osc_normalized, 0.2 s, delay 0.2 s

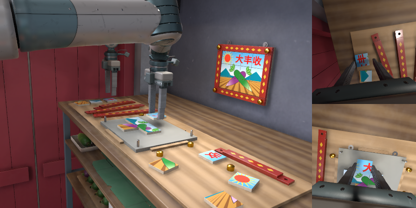R 662 103 63, 0 0 -100, 7 -100 0, 57. L 627 549 61, 0 -1 -100, 7 -100 1, 68. Base. Camera 190 -777 350, 46 86 -24, 89 -46 4

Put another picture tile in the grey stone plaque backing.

[0.000, 0.000, 0.000, 0.000, 0.000, 0.000, 0.26, -0.001, -0.001, -0.025, 0.000, 0.000, 0.000, -0.06, 0.000, 0.000, 0.000]
